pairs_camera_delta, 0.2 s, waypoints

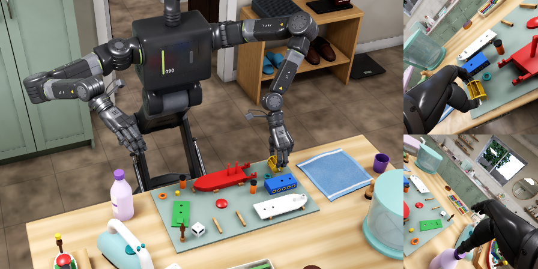R -224 33 1726, 24 87 42, 69 15 -70, 96, tips 15 -12 123, 21 106 124, 4 106 125, -13 107 122, -28 104 102. L 282 94 2046, -2 77 64, -37 -60 71, 44, tips 15 -19 124, 24 -77 125, 6 -78 125, -10 -40 63, -21 -39 57. Base. Camera 1429, 1 -77 -64

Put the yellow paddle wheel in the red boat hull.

R: position x=+0 y=+0 z=+0 thumb thumb_x=+0 thumb_y=+0 thumb_z=+0 index index_x=+0 index_y=+0 index_z=+0 ring ring_x=+0 ring_y=+0 ring_z=+0 | L: position x=-5 y=-10 z=-11 grip=-15 thumb thumb_x=+1 thumb_y=-21 thumb_z=-4 index index_x=-1 index_y=+12 index_z=-2 middle middle_x=+0 middle_y=+12 middle_z=-3 ring ring_x=+0 ring_y=+0 ring_z=-2 little little_x=+1 little_y=+0 little_z=-2 | base forward=+0 left=+0 turn_left=+0.0
